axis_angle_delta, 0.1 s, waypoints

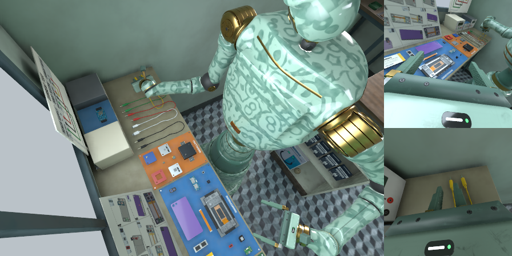R 345 -566 60, 3 -84 -54, -100 -3 -1, 26. L 264 330 176, 54 -79 -29, -82 -58 3, 110. Base. Camera 536 182 961, -29 -34 -90, -84 54 7

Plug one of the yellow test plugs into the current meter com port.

right position: -0.6 -3.2 -1.0; rotation: 0.26 0.13 -0.96 1.2
left position: 0.0 0.0 0.1
base: 0.0 0.0 0.0
